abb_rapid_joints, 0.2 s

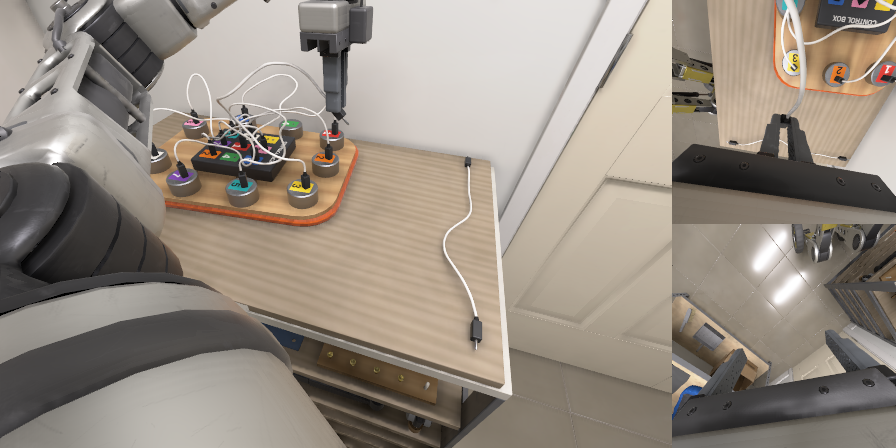R joints -6 116 27 105 -60 101 -154, 343 -381 292, 0 0 -100, 0 100 0, 110. L joints 103 73 -77 96 100 -115 -36, 392 400 245, -3 -5 -100, 88 46 -5, 12. Torso joints 346. Base. Head 49 44. Camera 94 62 424, 48 55 -69, 75 -66 0
T_ROB_R: MoveAbsJ [-6.3,115.6,27.5,104.8,-59.5,101.3,-154.3], vmax, fine, tool0;
T_ROB_R: g_MoveTo 110.0;
T_ROB_L: MoveAbsJ [103.1,72.8,-76.7,95.5,100.4,-115.3,-36.1], vmax, fine, tool0;
T_ROB_L: g_MoveTo 11.9;
Set_torso [346.2];
Set_base [0.0,0.0,0.0];
Set_head [48.7,43.5];

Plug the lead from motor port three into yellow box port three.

T_ROB_R: MoveAbsJ [-6.3,115.7,27.5,104.8,-59.5,101.3,-154.3], vmax, fine, tool0;
T_ROB_L: MoveAbsJ [119.9,70.4,-97.3,88.3,98.7,-115.3,-43.3], vmax, fine, tool0;
T_ROB_L: g_MoveTo 0.0;
Set_head [48.6,43.5];
